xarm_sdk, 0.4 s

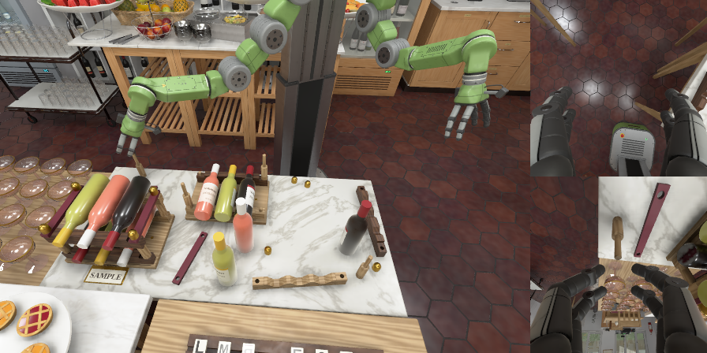R 75 -853 157, -13 -50 -86, 97 -24 0, 37, tips 19 -26 146, 18 26 147, -18 26 147, -18 -26 147. L 550 243 267, 40 4 -92, 13 -99 1, 126, tips 18 74 147, 18 -74 147, -18 -74 147, -18 74 147. Base. Camera 976 -662 809, -64 26 -73, 37 93 0
right.set_servo_cartesian([74.8, -852.8, 157.3, 179.9, 31.2, 75.8])
right.set_gripper_position(247)
right.move_thumb(18.5, -26.2, 146.4)
right.move_index(18.4, 26.4, 146.7)
right.move_middle(-18.4, 26.5, 146.8)
right.move_ring(-18.4, -26.3, 146.7)
left.set_servo_cartesian([550.4, 242.9, 266.7, 179.4, -23.7, 7.5])
left.set_gripper_position(850)
left.move_thumb(18.4, 74.0, 146.6)
left.move_index(18.4, -74.1, 146.5)
left.move_middle(-18.4, -74.1, 146.5)
left.move_ring(-18.4, 74.1, 146.5)
base.move(0.0, 0.0, 0.0)

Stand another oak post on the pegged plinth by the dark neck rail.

right.set_servo_cartesian([74.3, -853.5, 107.9, 180.2, 31.5, 76.0])
right.set_gripper_position(250)
right.move_thumb(18.5, -26.7, 146.2)
right.move_index(18.4, 26.5, 146.7)
right.move_middle(-18.4, 25.7, 146.7)
right.move_ring(-18.4, -26.4, 146.7)
left.set_servo_cartesian([550.3, 242.7, 266.9, 179.3, -23.7, 7.5])
base.move(0.1, 0.0, 0.0)
